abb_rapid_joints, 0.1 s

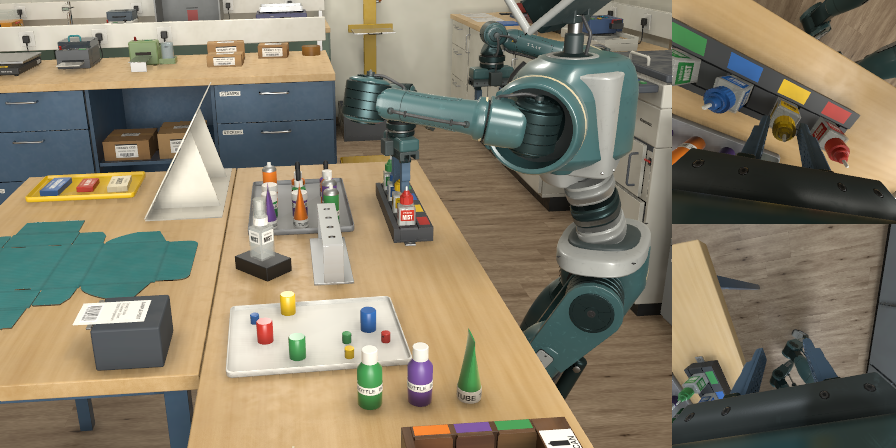R joints 131 95 -112 122 -83 107 -96, 308 -418 191, 0 0 -100, -82 -58 0, 52. L joints 99 16 -102 102 -83 79 128, 398 2 97, -1 0 -100, -69 72 0, 39. Torso joints 392. Base. Camera -236 1572 650, 43 -83 -36, -89 -45 -2
T_ROB_R: MoveAbsJ [130.7,94.8,-111.9,122.1,-82.5,107.4,-96.1], vmax, fine, tool0;
T_ROB_R: g_MoveTo 52.1;
T_ROB_L: MoveAbsJ [98.8,15.7,-101.9,101.6,-83.1,79.0,128.3], vmax, fine, tool0;
T_ROB_L: g_MoveTo 38.6;
Set_torso [391.9];
Set_base [0.0,0.0,0.0];

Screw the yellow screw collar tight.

T_ROB_R: MoveAbsJ [130.7,94.8,-111.9,122.1,-82.5,107.5,-96.1], vmax, fine, tool0;
T_ROB_L: MoveAbsJ [100.4,15.4,-103.5,101.8,-81.9,77.4,155.6], vmax, fine, tool0;
Set_base [-0.1,0.2,0.0];
